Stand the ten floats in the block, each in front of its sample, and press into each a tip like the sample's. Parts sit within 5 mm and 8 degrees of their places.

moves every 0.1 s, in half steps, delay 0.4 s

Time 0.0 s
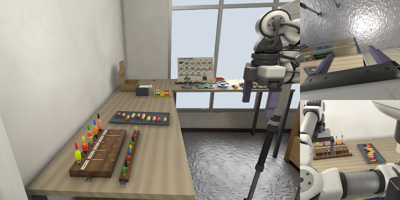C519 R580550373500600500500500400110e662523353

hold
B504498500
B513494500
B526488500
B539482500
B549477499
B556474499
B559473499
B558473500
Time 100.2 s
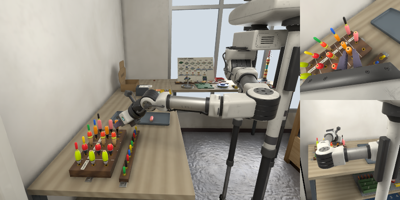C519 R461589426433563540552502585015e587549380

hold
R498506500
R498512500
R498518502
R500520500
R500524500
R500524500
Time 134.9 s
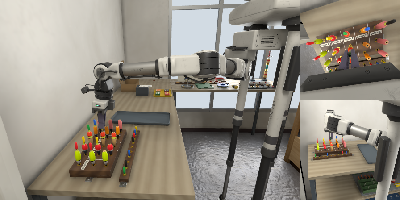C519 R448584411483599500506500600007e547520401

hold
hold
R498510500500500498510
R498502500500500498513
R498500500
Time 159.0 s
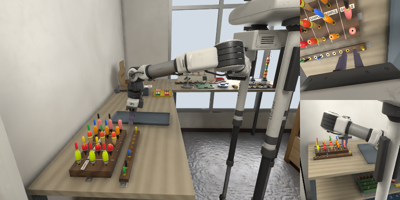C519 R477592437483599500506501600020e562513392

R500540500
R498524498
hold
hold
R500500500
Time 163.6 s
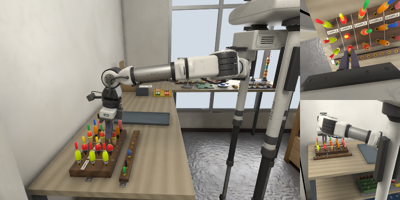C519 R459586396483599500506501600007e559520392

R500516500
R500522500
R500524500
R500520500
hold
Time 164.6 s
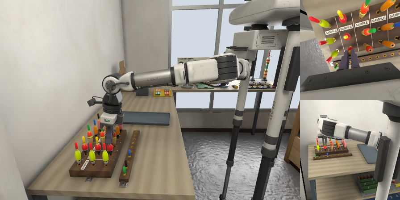C519 R459591396483598500506501600007e558522392

hold
hold
hold
hold
R500494500
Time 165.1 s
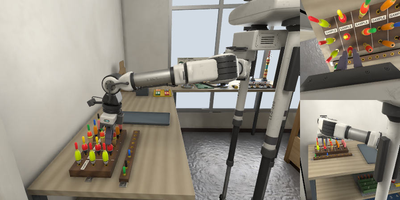C519 R459591396484599500506501600020e558522392

R500488500
R500470498
R505458493
R516458476
R532474459
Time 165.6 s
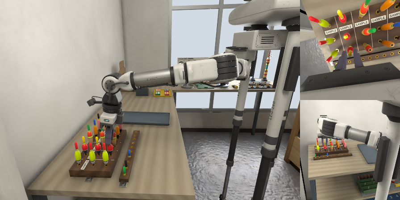C519 R459590396484599500506501600020e558521392

R545498441
R553524430
R554554426
R551570430
R540572448
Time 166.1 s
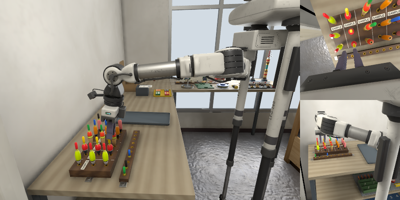C519 R463582390483599500506501600020e562518391

R524564468
R510558488
R505554495
R500538498
R498522500
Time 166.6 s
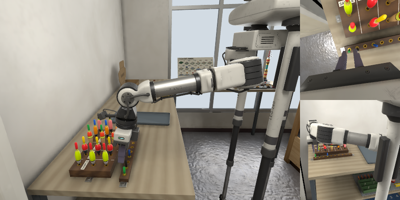C519 R475597374484599501506500600020e573524384

R500510500
hold
hold
hold
hold
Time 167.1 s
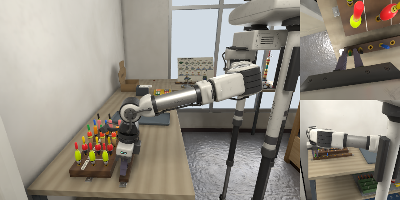C519 R476607373484599500506500600020e573530383

R500500500500500500479
hold
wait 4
R500496500
R500490500
R498472502
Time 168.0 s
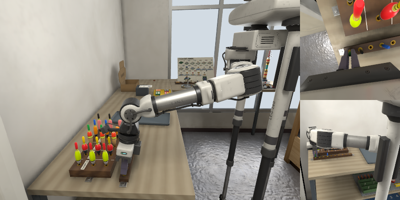C519 R476607373484599500506500600007e573530383

R497450504
R494434511
R489430527
R482438548
R472452568
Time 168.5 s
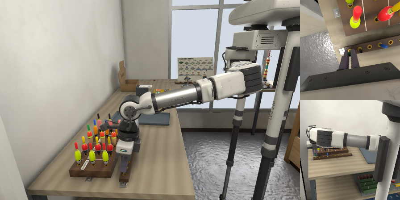C519 R476602373484599500506501600007e573527383

R466464579
R460468586
R460468588
R462468589
R468474580
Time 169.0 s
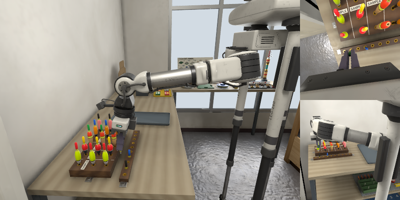C519 R470587386484599500506501600007e570519386

R472480564
R480488545
R489498527
R496506511
R497508504
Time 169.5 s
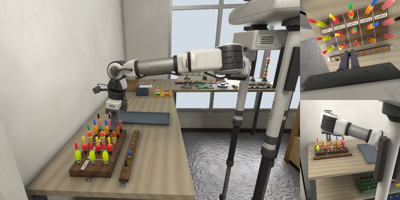C519 R462580407484599500506501600007e560514393

hold
R500502500
hold
hold
hold
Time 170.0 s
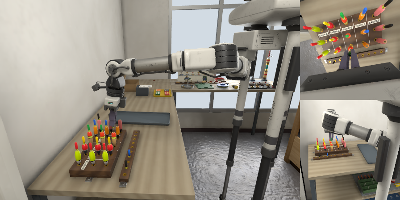C519 R460581410484599500506501600007e558514394

hold
R500506498
R502510498
R502514498
R500514500
R500516502
R500518502
R497522504
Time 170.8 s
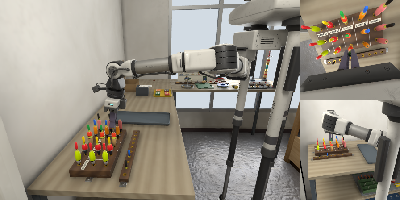C519 R460582410484599500506501600007e558515394

R497524504
R497520504
hold
hold
hold
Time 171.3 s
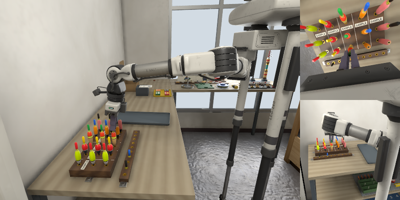C519 R460586411483599500506501600007e558517394

R502510500500500498510
R500502500500500498513
R500500500
hold
hold
hold
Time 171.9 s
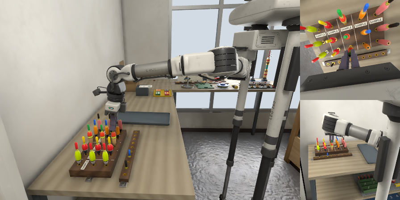C519 R460586411483599500506501600007e557517394

R500496498
R500488498
R500470498
R505458497
R517464487
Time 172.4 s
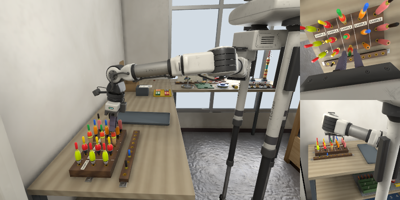C519 R460586411484599500506501600020e557517394

R532482477
R547514466
R552540460
R554570457
R552586460
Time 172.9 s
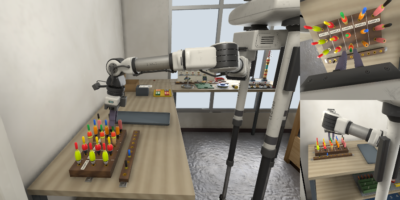C519 R462578409484599500506501600020e561513392

R540584470
R525572482
R512560492
R505556497
R500540500
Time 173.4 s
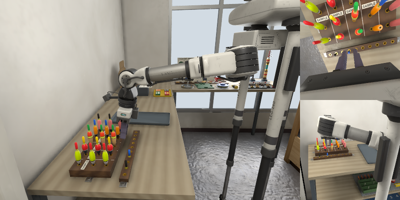C519 R475593399484599500506501600020e573519385

R500524500
R500508500
hold
hold
hold
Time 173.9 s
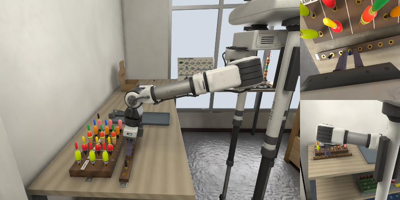C519 R477606397484599500506500600020e573525384

hold
R500500500500500500479
hold
hold
hold
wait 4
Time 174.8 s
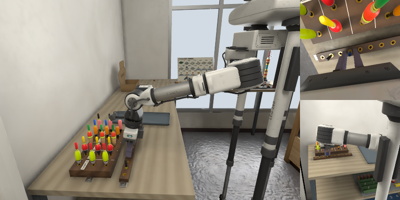C519 R477607397484599500506501600008e573525384

R500496500
R500490500
R498472502
R497450504
R492432513
R485428528
R471434548
